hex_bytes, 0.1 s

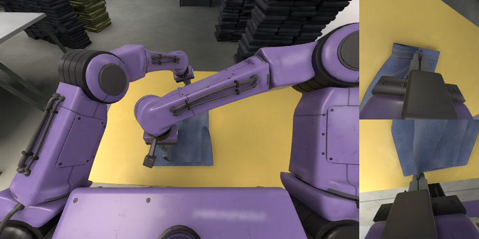R -55 430 155, 1 100 0, 100 -1 -1, 6. L 48 471 550, 29 86 42, 95 -32 0, 7. Base. Head 0 58. Camera 1343, 0 85 53, 100 0 0

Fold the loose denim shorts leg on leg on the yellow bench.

7FE7AF8887A6800808EBE7E97C58387DE7FF7EFEC5800800800800800
